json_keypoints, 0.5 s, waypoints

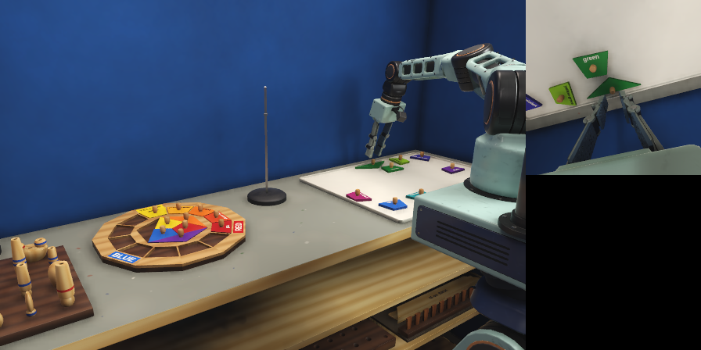R 700 -369 65, 30 1 -95, 0 100 1, 29. Base. Camera -357 744 448, 81 -51 -30, -53 -85 -2
{"arm": {"points": [663.7, -369.9, 179.2, 699.6, -393.5, 64.5, 699.7, -344.9, 64.9]}, "base": [0.0, 0.0, 0.000]}

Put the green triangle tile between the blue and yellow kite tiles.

{"arm": {"points": [664.5, -369.1, 152.0, 700.6, -392.8, 37.4, 700.7, -344.2, 37.7]}, "base": [0.0, -0.2, 0.000]}
